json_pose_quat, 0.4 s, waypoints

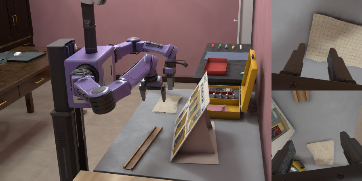R 382 -111 150, 4 37 -93, -100 9 0, 90. L 425 306 73, 0 0 -100, -9 -100 0, 46. Base. Camera 622 -1750 756, -19 93 -32, 98 18 -4
{"right": {"position": [0.382, -0.111, 0.150], "rotation": [0.142, -0.661, 0.726, 0.127], "gripper": 0.090}, "left": {"position": [0.425, 0.306, 0.073], "rotation": [0.000, 0.999, -0.044, -0.001], "gripper": 0.046}, "base": [0.000, 0.000, 0.000]}

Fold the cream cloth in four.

{"right": {"position": [0.382, -0.111, 0.149]}, "left": {"position": [0.424, 0.309, 0.012], "rotation": [0.000, 0.999, -0.046, 0.001]}}
